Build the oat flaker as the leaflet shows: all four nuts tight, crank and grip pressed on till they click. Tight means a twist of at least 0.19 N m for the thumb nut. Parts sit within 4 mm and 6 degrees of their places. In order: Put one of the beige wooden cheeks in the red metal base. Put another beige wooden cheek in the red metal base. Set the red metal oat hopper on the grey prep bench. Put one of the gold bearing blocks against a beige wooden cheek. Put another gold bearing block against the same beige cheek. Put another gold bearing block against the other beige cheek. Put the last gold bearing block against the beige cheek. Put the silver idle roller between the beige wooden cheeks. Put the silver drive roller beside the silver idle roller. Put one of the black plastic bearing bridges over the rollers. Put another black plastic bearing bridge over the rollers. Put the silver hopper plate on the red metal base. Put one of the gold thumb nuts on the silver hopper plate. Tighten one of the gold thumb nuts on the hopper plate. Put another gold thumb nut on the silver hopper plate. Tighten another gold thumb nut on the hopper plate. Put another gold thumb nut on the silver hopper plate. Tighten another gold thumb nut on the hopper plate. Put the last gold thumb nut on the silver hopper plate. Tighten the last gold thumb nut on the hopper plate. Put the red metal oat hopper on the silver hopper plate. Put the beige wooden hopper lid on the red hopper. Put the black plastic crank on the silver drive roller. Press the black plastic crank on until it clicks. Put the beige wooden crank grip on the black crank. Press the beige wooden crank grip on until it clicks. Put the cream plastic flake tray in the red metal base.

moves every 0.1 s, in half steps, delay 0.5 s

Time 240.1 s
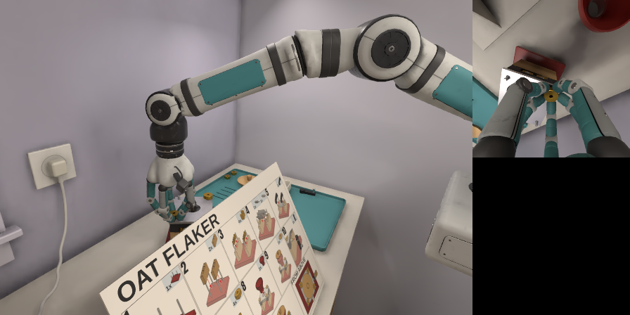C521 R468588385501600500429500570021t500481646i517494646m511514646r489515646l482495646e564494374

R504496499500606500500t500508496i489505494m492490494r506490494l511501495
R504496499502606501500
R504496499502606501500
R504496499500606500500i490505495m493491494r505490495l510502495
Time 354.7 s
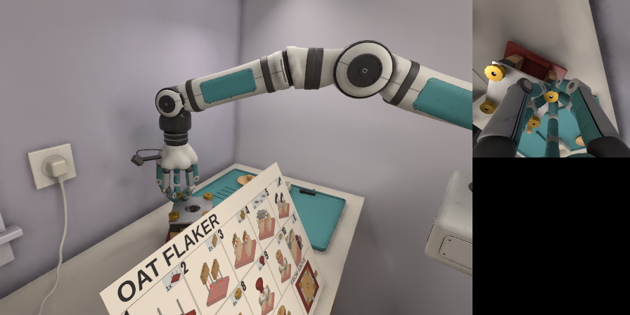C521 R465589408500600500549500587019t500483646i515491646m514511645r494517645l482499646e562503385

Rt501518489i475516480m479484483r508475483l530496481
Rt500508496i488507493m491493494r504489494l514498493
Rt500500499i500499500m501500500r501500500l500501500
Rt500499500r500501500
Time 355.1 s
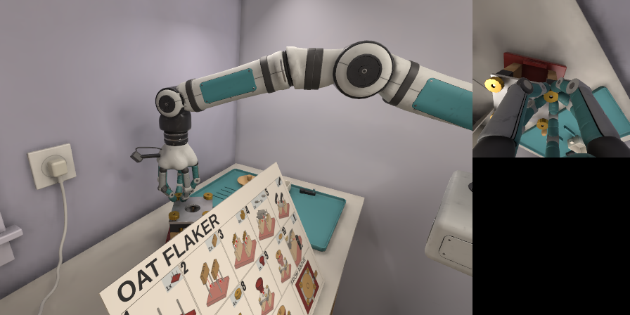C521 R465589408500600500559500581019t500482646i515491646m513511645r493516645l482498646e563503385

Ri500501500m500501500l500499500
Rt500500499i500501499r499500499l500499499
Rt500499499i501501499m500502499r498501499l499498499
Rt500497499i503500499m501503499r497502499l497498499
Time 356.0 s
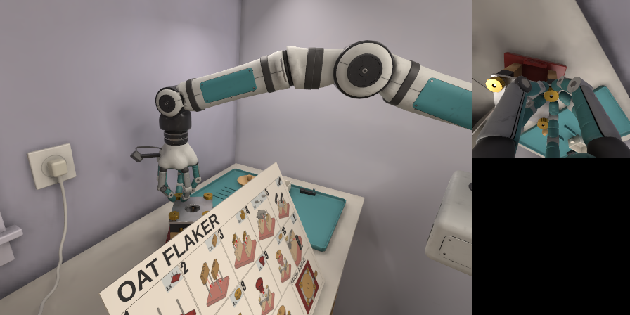C521 R466589408500600500559500581026t500479645i518490646m516514645r492519645l480497646e563503385

Rm499502501r497500501
Rl500499500
Rm500501500
R502482499t500496500i504499500m502504500r497503500l496498500
R502460499t500492500i507498500m504506500r495506500l493497500
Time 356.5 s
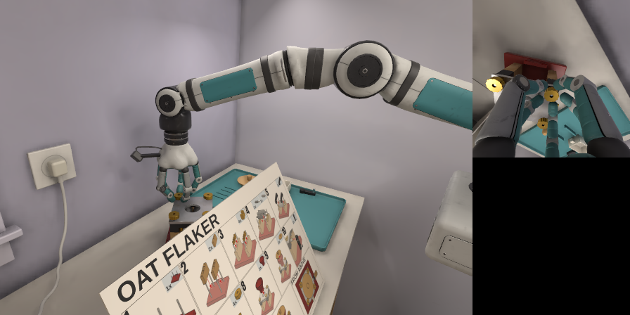C521 R466589408500600500559500581031t500476646i522491646m515518646r488520646l477494647e563503385

R503450484499498502500t500490500i510497500m506508500r494508500l490496500
R502454465500494500500t500489500i511497500m507509500r493509500l489496500
R503466447500492500500t500489500i512497500m507510500r493509500l489496500
R501480438500492500500t500489500i512497500m507510500r493510500l489496500
R502490436500492500500t500489500i512496500m507510500r493510500l488496500
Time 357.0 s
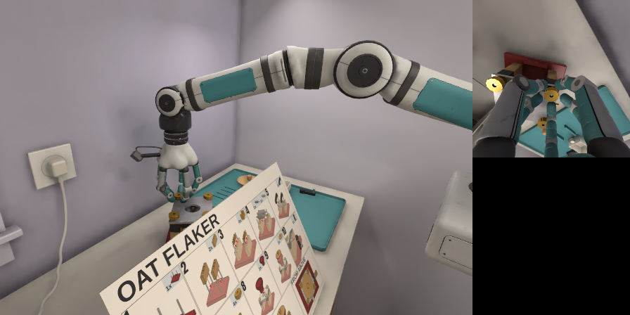C521 R466586408501600500559500581036t500474647i524492647m515521647r485521647l476492647e563501385

R500496435500490500500t500489500i511496500m507510500r493510500l488496500
R500498435500490500500t500488500i511496500m507510500r493510500l488496500
R501500434500490500500t500488500i511496500m507510500r493510500l489497500
R503502434500490500500t500490500i510497500m506509500r494508500l490497500
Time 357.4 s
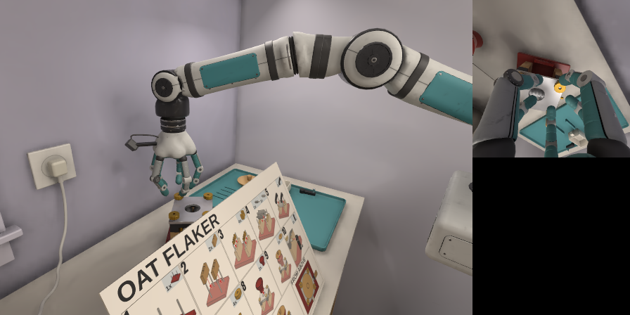C521 R465578399500600500556500583062t500461647i537488647m523531647r477531647l463488647e564496380

R503504434499488502500
R500504435499488502500
R502504436498488499500
R500506435498488499500
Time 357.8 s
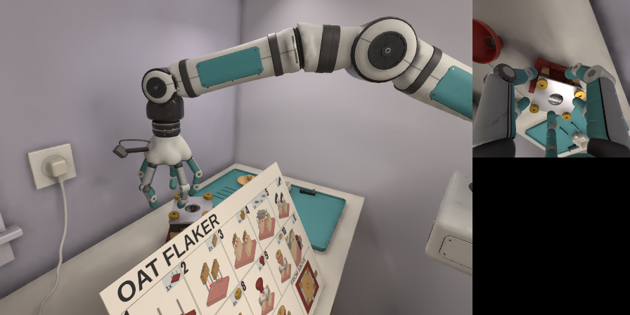C521 R465578386500600500550500587090t500447647i550484647m531542647r469543647l450483647e564494373

R500508435500490500500
R502508436500490500500
R502510436499490502500
R501514438499490502500
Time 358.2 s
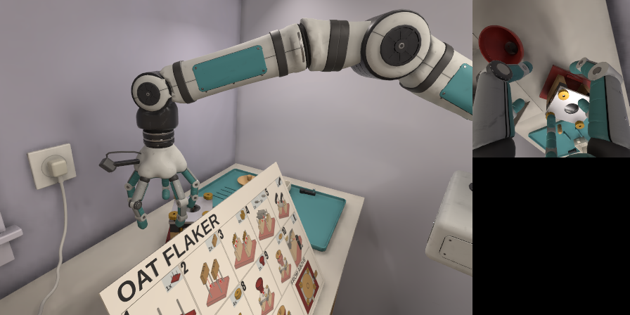C521 R464579371500600500542500591106t500439647i558481647m536549647r465549647l442481647e564493367

R501518438500492500500
R502526444500492500500
R501536452499492502500
R503542468
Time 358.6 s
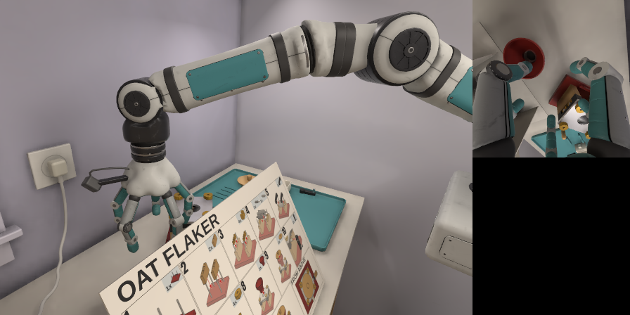C521 R464582356500600500534500594106t500439647i558481647m536550647r465549647l442481647e563495361

R502540486500498500500
R503526497
hold
hold
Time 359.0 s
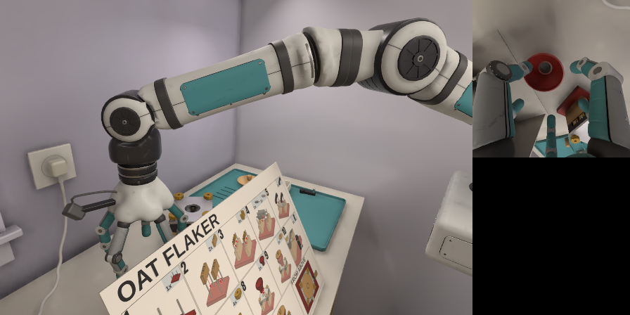C521 R463588344500600500528500596106t500439647i558481647m536550647r465549647l442481647e562499355

hold
R501512502
R501526502498500499500t500502500i498500500m499499500r501499500l501501500
R501530502t500505500i495501500m497496500r503496500l504502500
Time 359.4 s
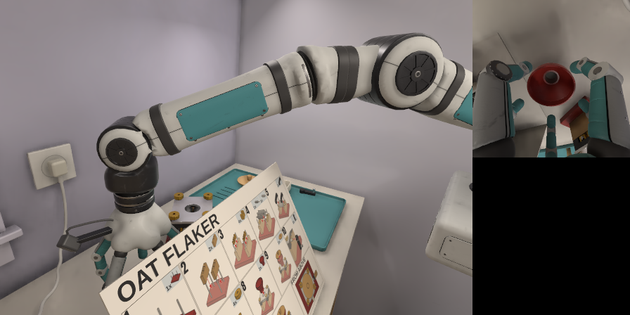C521 R463594342500600500527500596106t500439647i558481647m536550647r465549647l442481647e561502354

R502522501
R502512501t500505500i495502500m497496500r503496500l505501500
Rt500505500i495502500m497496500r503496500l505501500
Rt500505500i495502500m497496500r503496500l505501500
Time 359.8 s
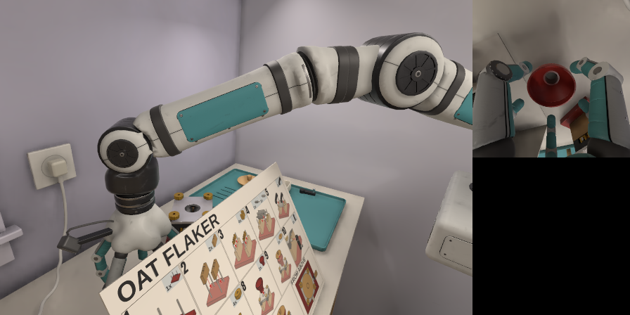C521 R463596342500600500527500596106t500439647i558481647m536550647r465549647l442481647e560504355

Rt500499500i495502500m497496500r500500499l505501500
Rt500501500i498501500m499498500r501498500l502501500
R504496499t500505499i493502499m496494499r504494499l507502499
Rt500510498i489504498m493491498r508489498l512504498
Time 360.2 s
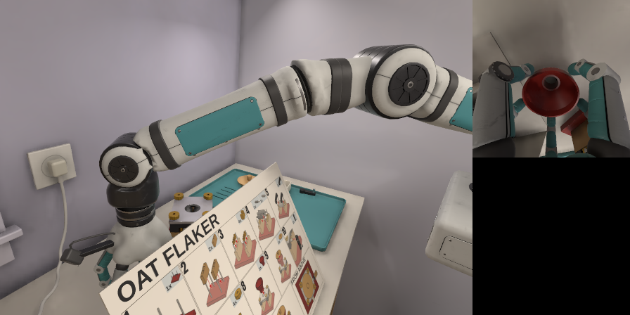C521 R463601342500600499527501596096t500444647i553483647m533546647r467545647l446483647e560506355

Rt500510499i487504498m492489498r509488498l514504498
Ri487504498
Rt500509499
Rr508489498
hold
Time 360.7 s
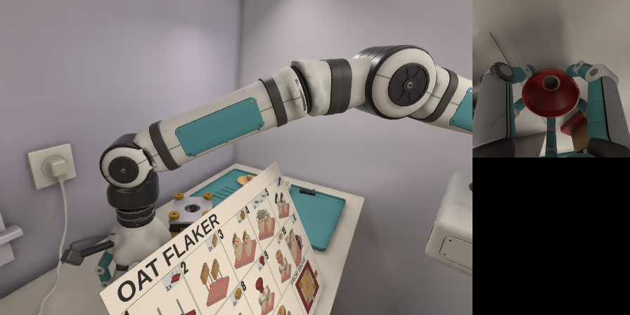C521 R463601342500600499527501596091t500446647i550484647m531543647r469544646l448483647e560506355

R504484501
R504464501
R503436503
R504412507500504500500
R508398517500506500500
R510398530499508502500
R515410550499508502500
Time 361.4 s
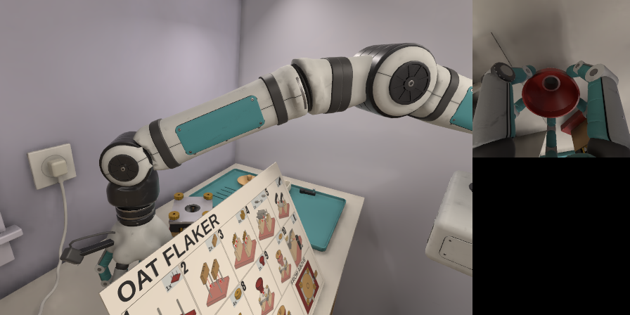C521 R463598342500600499527501596091t500446647i550484647m531543647r469544646l449483647e560504355

R520424568500508500500
R523440584501510498500
R525456593500510500500
R525470599500510500500
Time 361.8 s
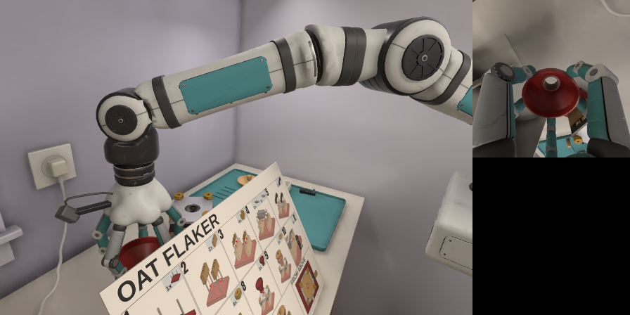C521 R464578345499600499530501595091t500446647i550484647m531543647r469544646l449483647e564494357

R527476602500510500500
R529486602500510500500
R529492602500508500500
R526506595500506500500
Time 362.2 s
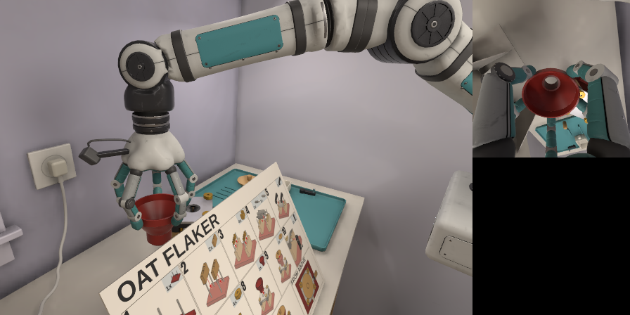C521 R468566362499600499537501593091t500446647i550484647m531543647r469544646l449483647e569484364

R523524586502506501500
R518538561502506501500
R510540530
R505528506
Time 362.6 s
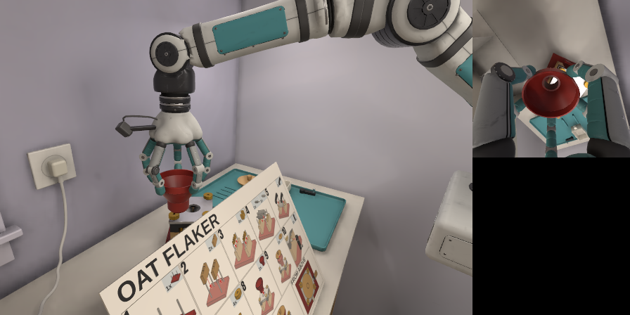C521 R473563384499600499543502590091t500446647i550484647m531543647r469544646l449483647e574479374

R502510499
hold
R504496501
hold
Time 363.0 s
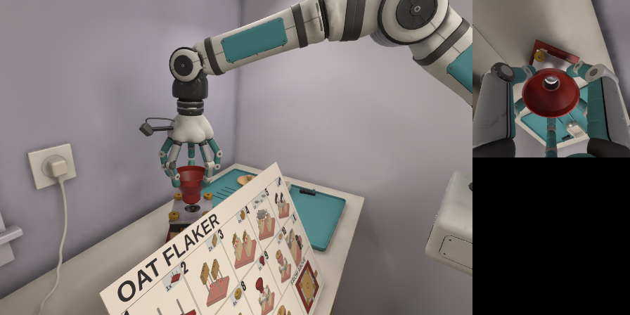C521 R476570398499600499547502588091t500446647i550484647m531543647r469544646l449483647e574480379

hold
hold
hold
R502498499499500498500
R502500499
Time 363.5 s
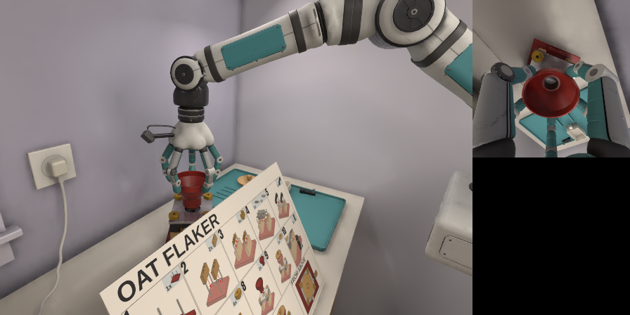C521 R476572398499600499547501589091t500446647i550484647m531543647r469544646l449483647e574480379

R504504501
R504504501
R504504499
R502504499
R504504499i487503498r507489498
R504502501
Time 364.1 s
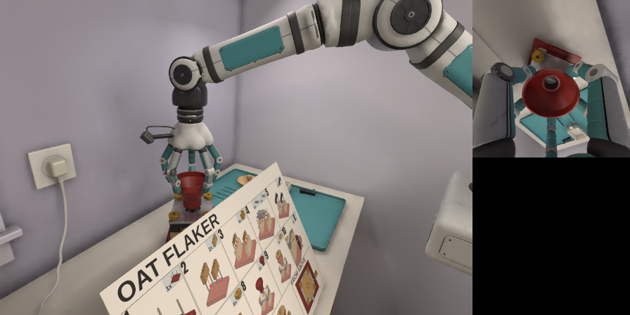C521 R476573398500600499546501589091t500446647i550484647m531543647r469544646l449483647e573481379

R502502501
hold
hold
hold
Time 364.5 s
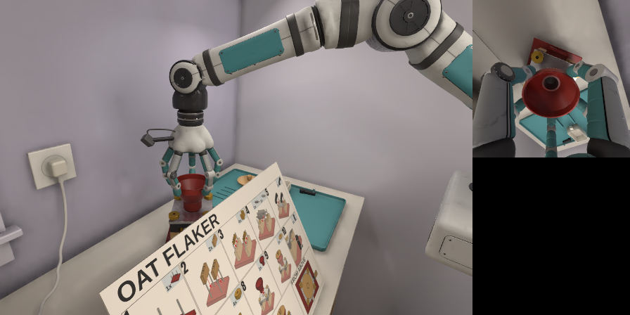C521 R477574397500600499547501589091t500446647i550483647m531543647r469544646l448483647e573481379

Rt500507499i490502499m494492499r505492499l509503499
R504498501t500502500i497501500m498497500r502497500l503501500
Rt500499500i501500500m500501500r500501500l499500500
hold
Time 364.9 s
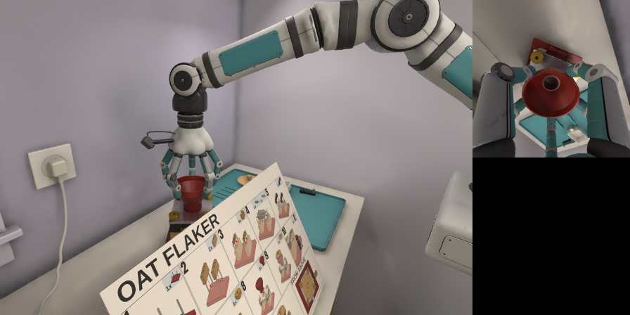C521 R476575398500600499547501589092t500446647i551483647m531543647r468544647l448483647e572482379

Rt500499500i501500500m501501500r500501500
Rt500499500r499501500l499500500
Rt500497500i503499500m502502500r498502500l497499500
Rt500497500i503499500m502503500r498503500l496498500
Ri503499500r498502500l497499500
Rr499501500l499500500
hold
Rl501500500
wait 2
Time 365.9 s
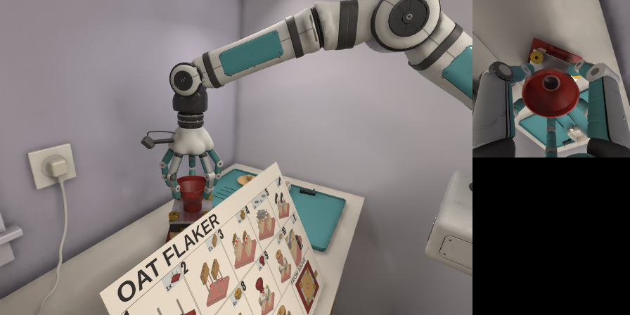C521 R477575398500600499547501589100t500442647i554482647m534547647r466547647l444482647e572482379

R504474501t500503500i497501500m498497500r502497500l503501500
R506454508500502500500t500507500i494502500m496494500r504494500l506502500
R518448532500504500500t500510500i491503500m494492500r506492500l509503500
R530460561500508500500t500511500i489504500m493491500r507491500l510504500
R540470583500510500500t500511500i488504500m493491500r507491500l511504500
R544482592500512500500t500511500i488504500m493490500r507490500l511504500
R545492594500512500500t500512500i488504500m493490500r507490500l512504500
